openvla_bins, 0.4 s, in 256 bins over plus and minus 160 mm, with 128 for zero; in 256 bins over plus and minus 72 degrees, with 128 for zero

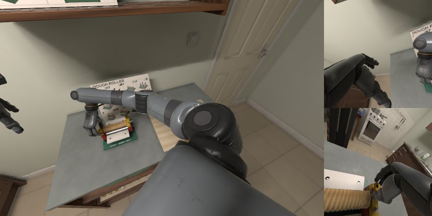R -380 136 661, -1 68 73, -10 73 -68, 26, tips 17 25 123, 25 69 125, 6 68 124, -13 40 66. L -476 37 347, 0 68 73, 80 44 -41, 96, tips 17 13 122, 29 -106 123, 6 -107 125, -18 -107 121. Base. Head -53 47. Camera 710, 0 -68 -73

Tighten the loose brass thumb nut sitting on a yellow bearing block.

129 128 129 128 173 175 11 128 131 127 128 127 128 128 125 127 128 128 128 128 128 128 128 128 128 255 128 128 128 128 128 128 128 128 128 128 128 128 128 128 128 128 128
